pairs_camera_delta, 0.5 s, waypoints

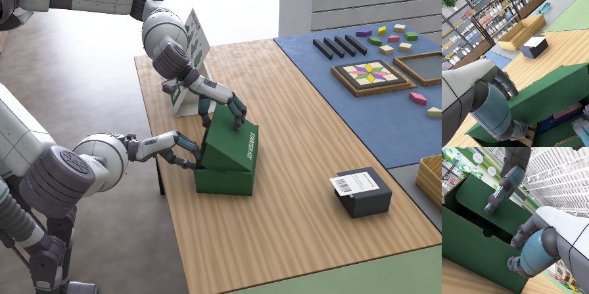R -77 45 1447, 79 55 27, 60 -60 -53, 10, tips 22 42 153, 31 73 155, 5 73 154. L 8 -65 1480, 19 81 55, -97 8 21, 60, tips 22 -17 154, 29 -98 154, 6 -98 154. Base. Camera 941, -4 -82 -58

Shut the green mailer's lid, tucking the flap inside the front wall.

R: position x=+0 y=+0 z=+0 rotation rx=-0.1 ry=-0.1 rz=+0.1 grip=-3 thumb thumb_x=+0 thumb_y=+0 thumb_z=+0 index index_x=+0 index_y=-4 index_z=-1 middle middle_x=+1 middle_y=-1 middle_z=-1 | L: position x=-12 y=+21 z=+19 rotation rx=-1.6 ry=+6.7 rz=-9.4 grip=-13 thumb thumb_x=-2 thumb_y=-3 thumb_z=-1 index index_x=+1 index_y=+0 index_z=+0 middle middle_x=+0 middle_y=+3 middle_z=+0 | base forward=+0 left=+0 turn_left=+0.0
